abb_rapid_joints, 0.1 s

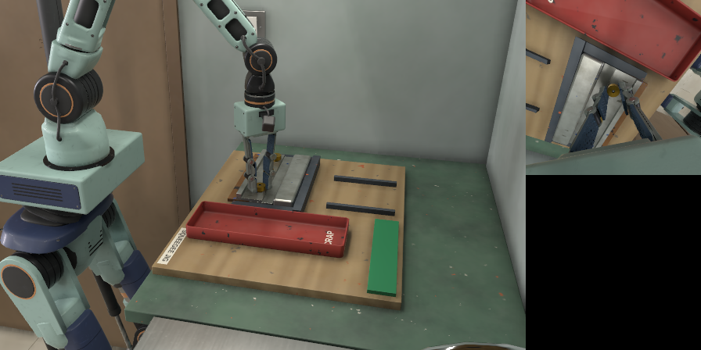R joints -4 19 12 123 -6 39 -113, 410 102 76, 0 0 -100, -73 -69 0, 25. Torso joints 415. Base. Camera 714 -982 644, -24 86 -44, 96 26 0
MoveAbsJ [-4.4,19.3,11.9,122.6,-6.1,38.6,-112.9], vmax, fine, tool0;
g_MoveTo 24.5;
Set_torso [414.7];
Set_base [0.0,0.0,0.0];

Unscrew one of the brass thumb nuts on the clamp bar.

MoveAbsJ [-0.5,19.4,16.4,122.7,-8.4,39.0,-140.3], vmax, fine, tool0;
g_MoveTo 15.4;
Set_base [-0.2,-0.1,0.0];
